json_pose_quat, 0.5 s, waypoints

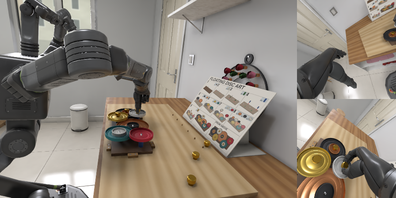R 477 -192 99, -1 0 -100, 48 88 -1, 18, tips 14 31 124, 23 64 125, 6 63 125, -10 41 58, -21 40 53. L 281 249 347, 0 0 -100, -100 0 0, 96, tips 15 12 123, 21 -106 124, 4 -106 125, -13 -107 122, -28 -104 102. Base. Camera 158 -883 372, 46 84 -27, 89 -46 7
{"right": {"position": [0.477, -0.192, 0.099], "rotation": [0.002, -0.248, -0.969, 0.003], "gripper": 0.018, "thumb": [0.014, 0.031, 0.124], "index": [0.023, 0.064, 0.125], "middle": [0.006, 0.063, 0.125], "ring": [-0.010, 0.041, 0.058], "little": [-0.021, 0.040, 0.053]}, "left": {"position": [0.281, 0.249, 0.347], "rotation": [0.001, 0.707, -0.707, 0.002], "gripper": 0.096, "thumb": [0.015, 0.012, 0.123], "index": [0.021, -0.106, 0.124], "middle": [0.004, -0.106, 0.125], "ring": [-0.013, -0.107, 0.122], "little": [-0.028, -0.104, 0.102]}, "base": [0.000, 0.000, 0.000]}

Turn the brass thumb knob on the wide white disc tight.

{"right": {"position": [0.476, -0.192, 0.100], "rotation": [0.000, -0.537, -0.844, 0.002], "gripper": 0.004, "thumb": [0.017, 0.049, 0.118], "index": [0.022, 0.055, 0.122], "middle": [0.006, 0.052, 0.121], "ring": [-0.010, 0.043, 0.056], "little": [-0.021, 0.041, 0.051]}, "left": {"position": [0.281, 0.249, 0.348]}}
